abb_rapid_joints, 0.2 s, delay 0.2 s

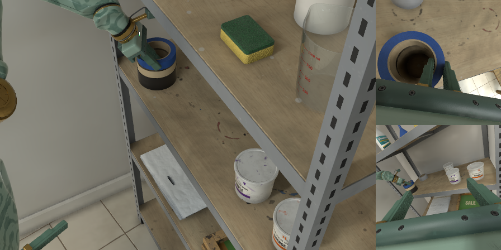R joints 53 43 -42 142 65 -46 -135, 398 -12 1203, 42 91 -7, 89 -42 -18, 110. L joints 51 127 -73 111 -80 32 -6, 301 642 1045, 53 17 -83, 31 -95 1, 19. Torso joints 342. Camera 700 -371 2036, -19 62 -76, 96 28 -1
T_ROB_R: MoveAbsJ [52.9,43.5,-42.2,141.7,64.8,-45.7,-134.6], vmax, fine, tool0;
T_ROB_R: g_MoveTo 110.0;
T_ROB_L: MoveAbsJ [50.8,127.4,-72.9,111.2,-80.3,32.2,-6.2], vmax, fine, tool0;
T_ROB_L: g_MoveTo 18.7;
Set_torso [341.7];

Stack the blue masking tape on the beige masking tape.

T_ROB_R: MoveAbsJ [53.0,43.3,-42.4,141.6,64.7,-45.8,-134.5], vmax, fine, tool0;
T_ROB_L: MoveAbsJ [50.5,126.7,-73.7,110.9,-80.8,30.8,-5.3], vmax, fine, tool0;
T_ROB_L: g_MoveTo 0.1;
